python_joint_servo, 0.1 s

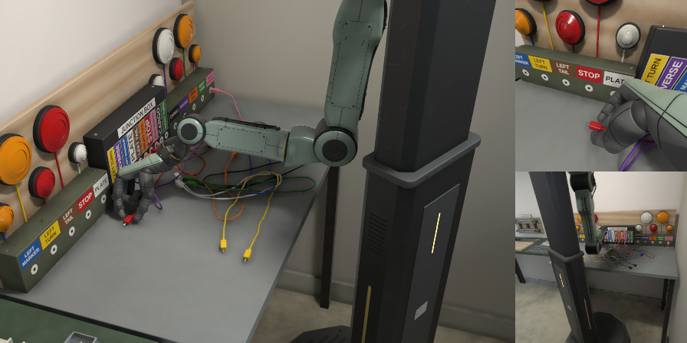R joints -38 -2 99 20 -55 15, 413 400 19, -24 44 -87, 88 47 0, 10, tips 20 36 148, 21 77 150, 8 52 89, -13 48 80. Torso joints 761. Base. Camera -670 940 880, 63 -56 -54, -67 -74 -1
arm.servo_j([-0.669, -0.037, 1.722, 0.357, -0.953, 0.261])
arm.gripper.move(0.010)
arm.move_thumb(0.020, 0.036, 0.148)
arm.move_index(0.021, 0.077, 0.150)
arm.move_middle(0.008, 0.052, 0.089)
arm.move_ring(-0.013, 0.048, 0.080)
torso.move(0.761)
base.move(0.000, 0.000, 0.000)

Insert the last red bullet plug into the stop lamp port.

arm.servo_j([-0.669, -0.036, 1.720, 0.358, -0.952, 0.260])
arm.gripper.move(0.006)
arm.move_thumb(0.020, 0.040, 0.148)
arm.move_index(0.021, 0.073, 0.150)
arm.move_middle(0.008, 0.052, 0.090)
